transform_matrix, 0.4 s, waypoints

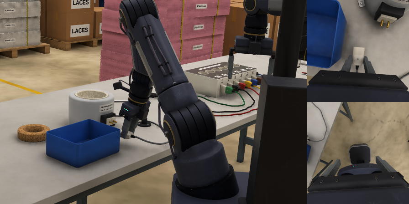R 377 17 297, 0 0 -100, 0 -100 0, 110. L 459 394 47, 12 22 -97, 88 -48 0, 34. Camera -1186 255 650, 96 3 -28, 5 -100 7
right matrix: 1.000 0.000 -0.002 0.377 0.000 -1.000 -0.001 0.017 -0.002 0.001 -1.000 0.297; gripper: 0.110
left matrix: 0.464 0.877 0.124 0.459 0.848 -0.481 0.223 0.394 0.255 0.001 -0.967 0.047; gripper: 0.034

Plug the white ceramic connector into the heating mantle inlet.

right matrix: 1.000 0.000 -0.001 0.377 0.000 -1.000 -0.001 0.018 -0.001 0.001 -1.000 0.297
left matrix: 0.563 0.812 0.153 0.524 0.785 -0.584 0.208 0.404 0.258 0.003 -0.966 0.050; gripper: 0.025
